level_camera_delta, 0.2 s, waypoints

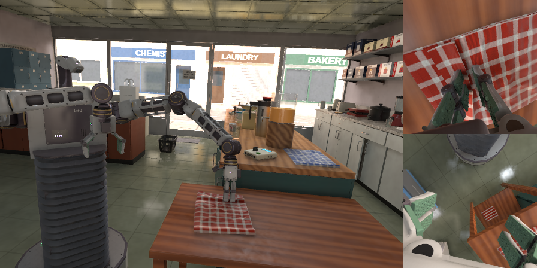R -357 286 886, 0 100 0, 83 0 56, 112. L 154 514 1036, 0 97 -24, -2 -24 -97, 19. Camera 1295, 1 21 98, 100 -5 0

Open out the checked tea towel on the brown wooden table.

R500500500500500500500 L500497510500500499481
